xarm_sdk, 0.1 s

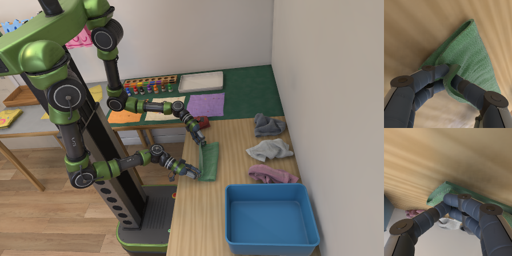R 432 -117 36, 69 15 -71, -45 85 -26, 0, tips 0 -5 143, 12 3 144, -12 7 145. L 440 97 39, 35 -36 -86, 61 -62 50, 0, tips 0 7 143, 12 -7 145, -12 -8 145. Base. Camera 651 -893 1062, -18 73 -66, 98 9 -17
right.set_servo_cartesian([432.2, -117.0, 36.2, -159.4, 41.0, -138.3])
right.set_gripper_position(0)
right.move_thumb(0.0, -4.9, 142.7)
right.move_index(11.5, 2.6, 143.5)
right.move_middle(-11.5, 7.2, 145.1)
left.set_servo_cartesian([440.3, 97.4, 38.6, 149.8, -0.1, 44.5])
left.set_gripper_position(0)
left.move_thumb(0.0, 7.0, 143.0)
left.move_index(11.5, -6.8, 145.0)
left.move_middle(-11.5, -7.8, 145.2)
base.move(0.0, 0.0, 0.0)

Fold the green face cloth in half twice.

right.set_servo_cartesian([441.2, -117.9, 55.8, -159.4, 41.0, -138.3])
right.move_thumb(0.0, 4.6, 138.1)
right.move_index(11.5, -2.2, 141.3)
right.move_middle(-11.5, -2.2, 141.0)
left.set_servo_cartesian([448.7, 97.3, 53.2, 149.8, -0.1, 44.5])
left.move_thumb(0.0, -3.0, 138.3)
left.move_index(11.5, 0.9, 141.7)
left.move_middle(-11.5, 1.8, 141.3)
base.move(0.0, 0.1, 0.0)
